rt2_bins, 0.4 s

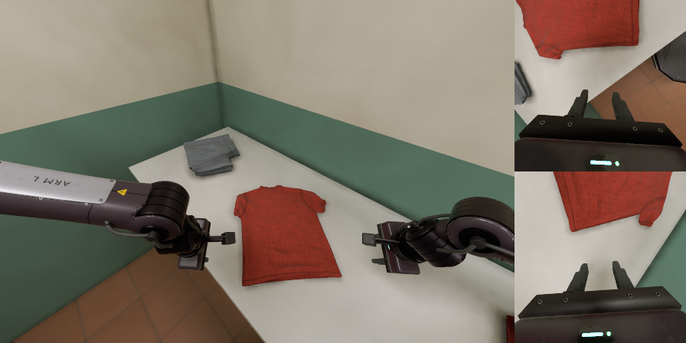R 440 -315 143, 43 0 -90, 90 0 43, 45. L 418 161 146, 38 0 -93, -93 0 -38, 45. Base. Head 3 39. Camera 139 -1 660, 77 4 -63, 5 -100 0

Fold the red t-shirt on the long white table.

0 128 129 128 128 128 128 150 128 129 128 128 128 128 151 141 167 103 128 128
